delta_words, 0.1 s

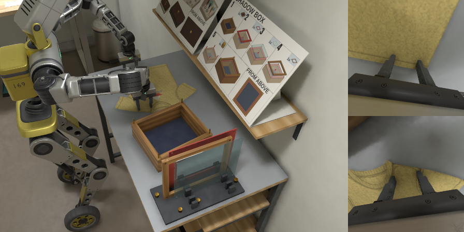R -141 1130 1161, 0 100 0, -95 0 -32, 51. L -233 1129 1435, 0 100 0, -95 0 -32, 52. Base. Camera 1945, 0 72 70, 100 0 0

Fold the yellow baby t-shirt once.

R down 1 close 3 L down 2 close 3 B500500500
